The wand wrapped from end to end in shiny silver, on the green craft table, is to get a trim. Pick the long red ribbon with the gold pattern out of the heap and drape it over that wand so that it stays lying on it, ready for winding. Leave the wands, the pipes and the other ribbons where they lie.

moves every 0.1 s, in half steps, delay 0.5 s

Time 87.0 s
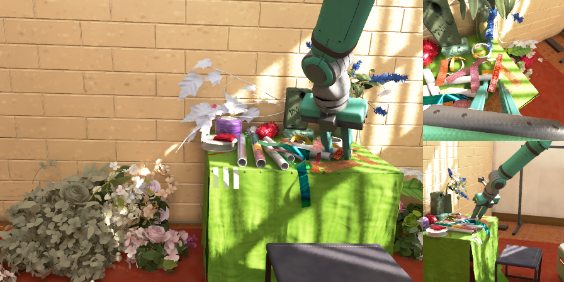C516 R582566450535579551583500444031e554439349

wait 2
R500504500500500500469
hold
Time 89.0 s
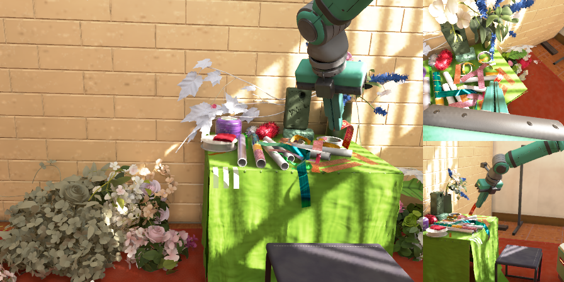C516 R575545444535579551583500444001e566446322

hold
hold
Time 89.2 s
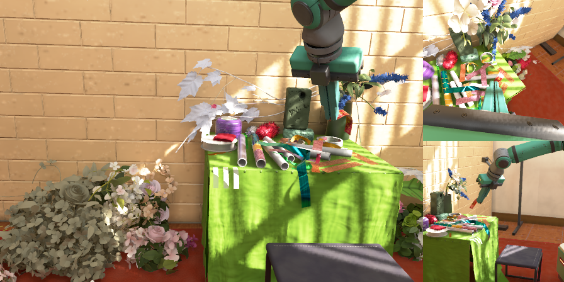C516 R571540441535579551583500444001e571446319

hold
hold
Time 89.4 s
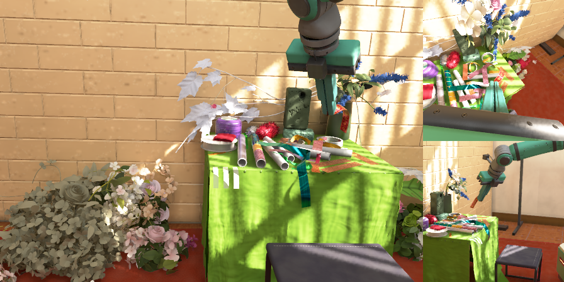C516 R570538440535579551583500444001e572446318

hold
hold
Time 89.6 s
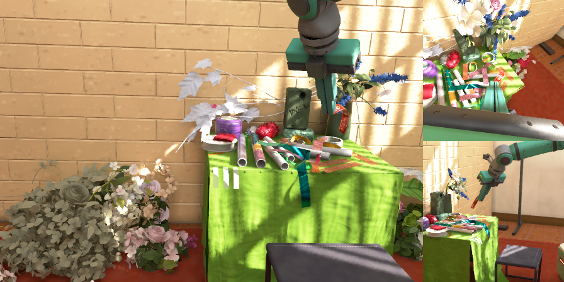C516 R570538440535579551583500444001e572446318

R482498499499498502500
R461494495499496502500
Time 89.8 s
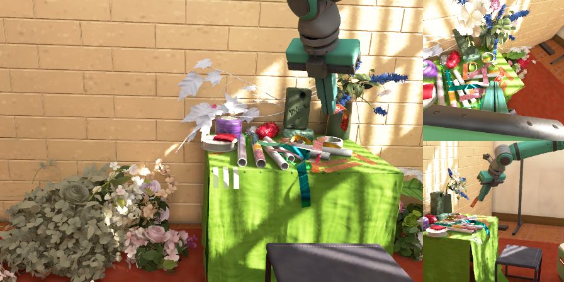C516 R570538440535579551583500444001e572446318

R437494492499492502500
R421500487496490502500
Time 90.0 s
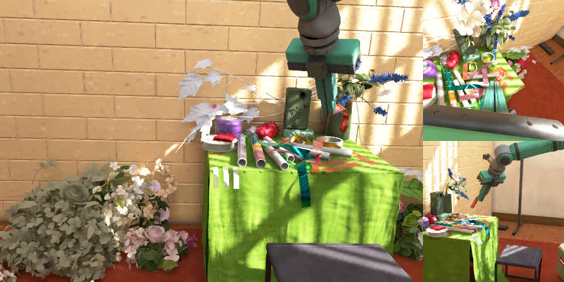C516 R570538440535579551583500444001e572446318

R404508484495488504500
R398516480496486507500
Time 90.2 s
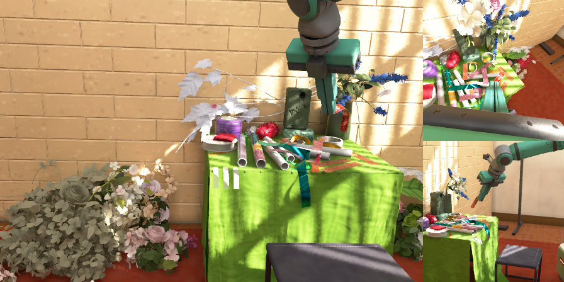C516 R569538440534579551583500444001e572446318

R396528479497484505500
R400538479497484505500
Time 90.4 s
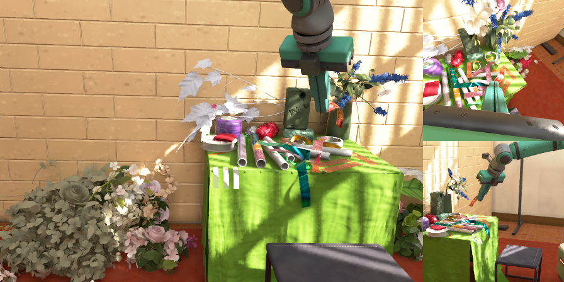C516 R563537439532579552585500447001e572446317

R403546483495488504500
R411554488
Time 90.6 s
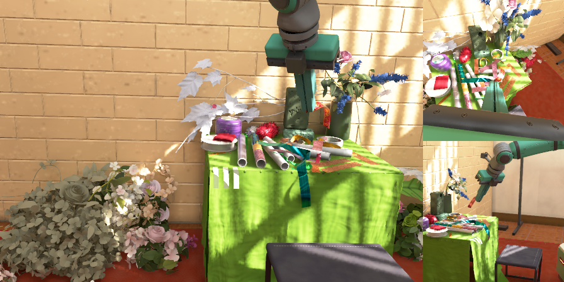C516 R553537437529580552587501450001e570446318

R420556494499496502500
R436556498
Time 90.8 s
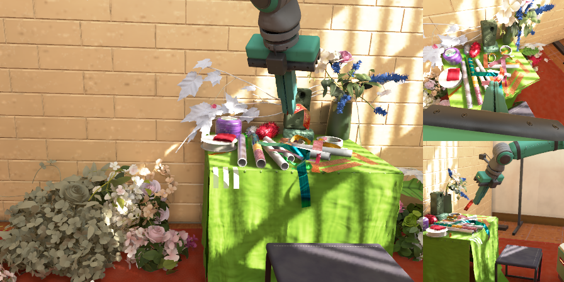C516 R542540435525582552589502455001e567446319

R451552503
R461548507
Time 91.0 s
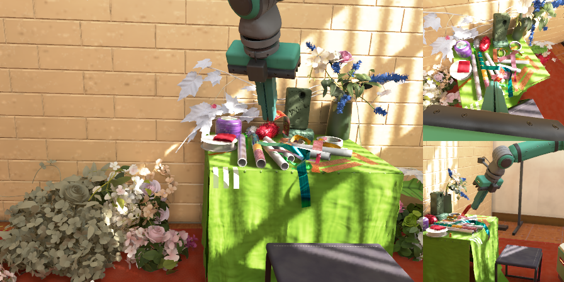C516 R531544433521583552591502459001e563446321

R472544508
R477538512
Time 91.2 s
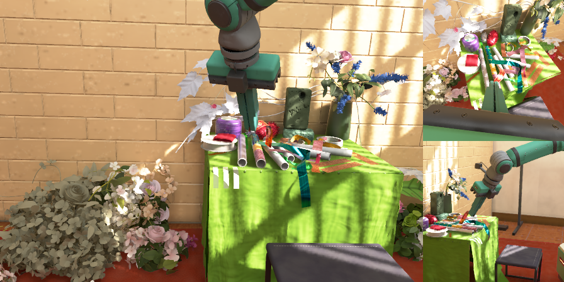C516 R522550433520583552592503461001e555445324

R484532511
R488526509
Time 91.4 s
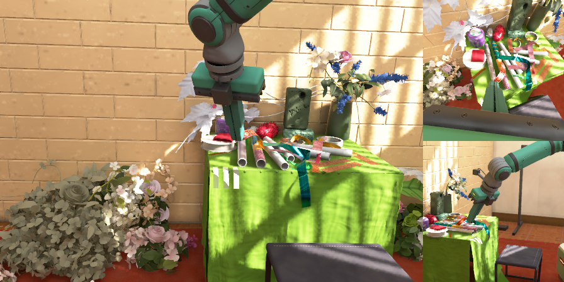C516 R517555433520583552592503461001e547443328

R492518505
hold
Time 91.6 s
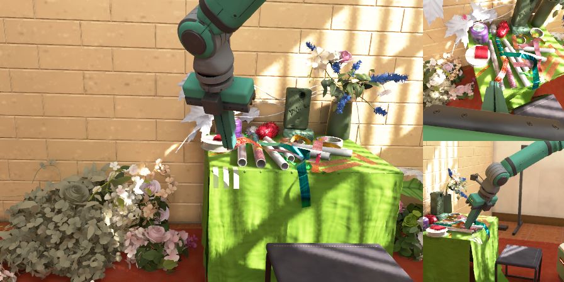C516 R514560434520583552592503461001e541441333

hold
hold
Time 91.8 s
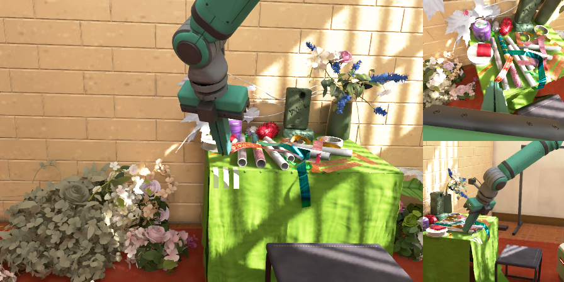C516 R512563435520583552592503461001e537439338

R500502500500500500536
hold
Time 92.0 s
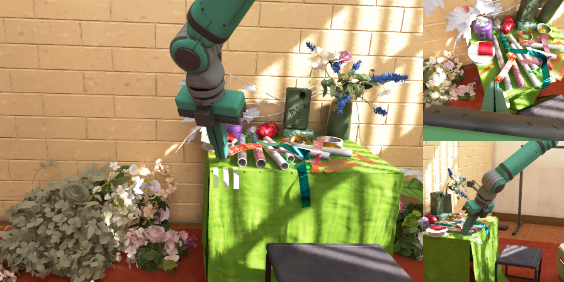C516 R511565436520583552592503461001e535437342

hold
hold
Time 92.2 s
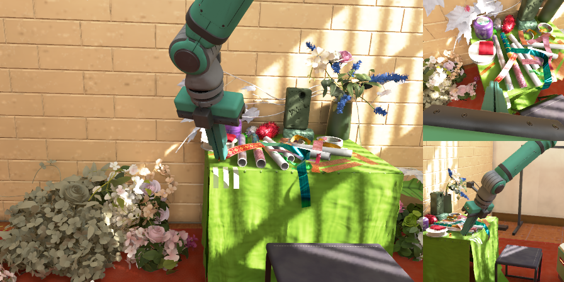C516 R511565436520583552592503461001e535437342

hold
hold
R500502500
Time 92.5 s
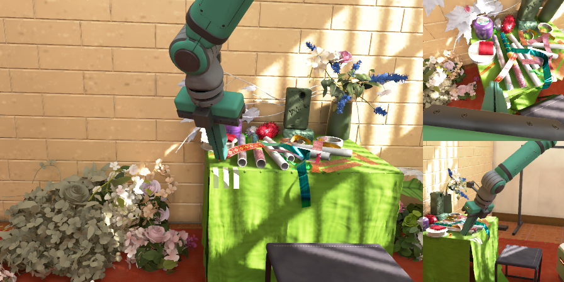C516 R511565435520583552592503461025e535437342

R497486493
R495466485
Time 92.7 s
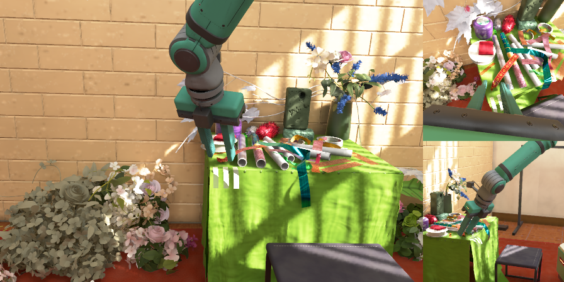C516 R511565435520583552592503461037e535437342

R491442476
R489424472
R487416471
R489420475
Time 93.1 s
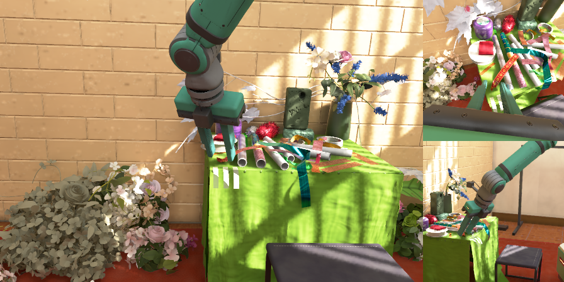C516 R511564435520583552592503461037e536438340

R493438481
R496460488
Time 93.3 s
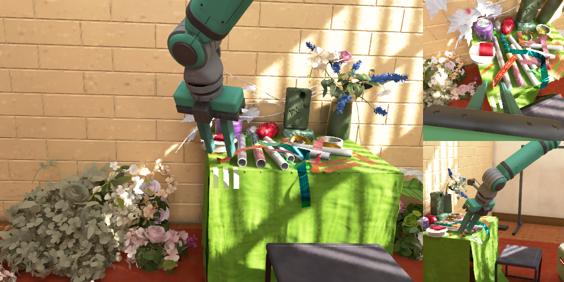C516 R510560433520583552592503461037e541441332

R499480495
hold
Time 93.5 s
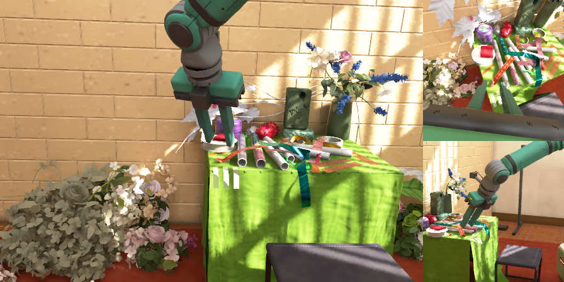C516 R509551430519583552592503461037e548444325

hold
hold
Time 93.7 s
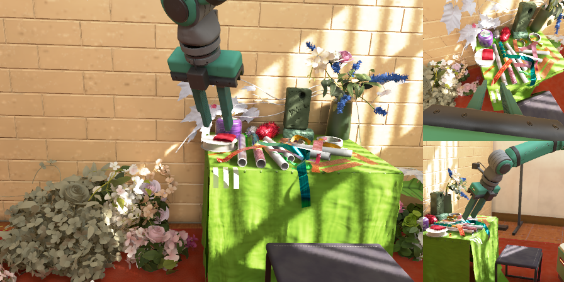C516 R508542428519583552592503461037e553445323

hold
hold
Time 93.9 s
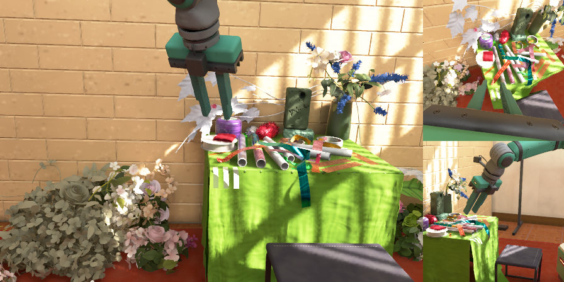C516 R507538427519583552592503461037e554445322

hold
hold
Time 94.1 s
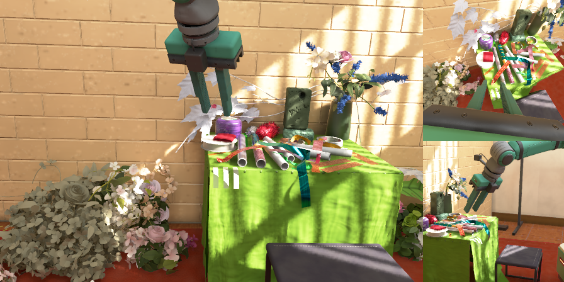C516 R508538426519583552592503461037e554445322

hold
hold
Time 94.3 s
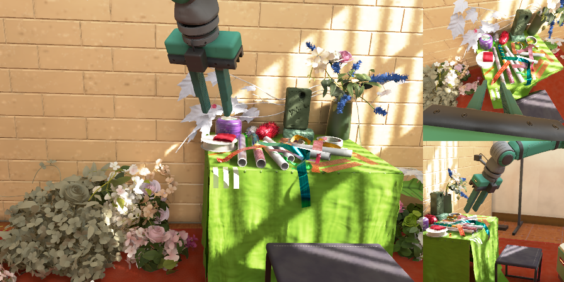C516 R508538426519583552592503461037e554445322

hold
hold
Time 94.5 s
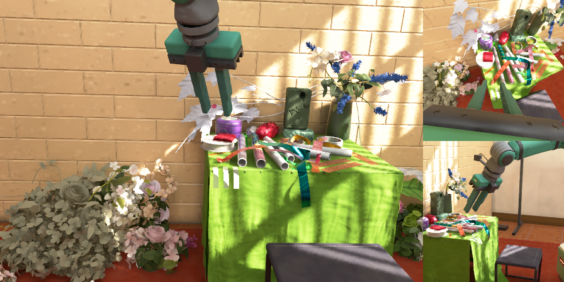C516 R508538426520583552592503461037e554445322

hold
hold
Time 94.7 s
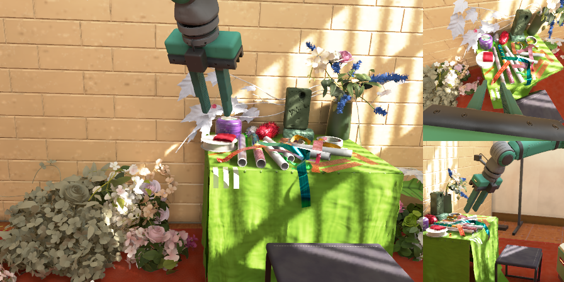C516 R508538426520583552592503461037e554445322

done
